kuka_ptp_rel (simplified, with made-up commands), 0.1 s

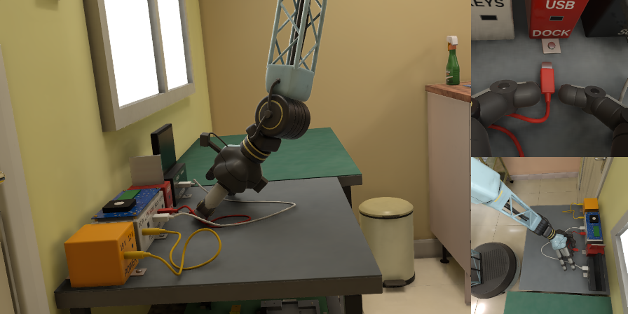R joints 18 72 9 93 -143 37 -123, 854 -249 810, 57 -44 -69, -49 -86 14, 17, tips 0 -21 158, 30 123 159, 0 19 160, -30 125 157. Torso joints 683. Camera 1006 782 1126, -22 -96 -20, -97 24 -10

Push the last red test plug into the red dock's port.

PTP_REL {A1 -0.36, A2 -0.57, A3 -0.81, A4 -0.46, A5 1.95, A6 -3.24, A7 -1.66}
GRIP(17.8)
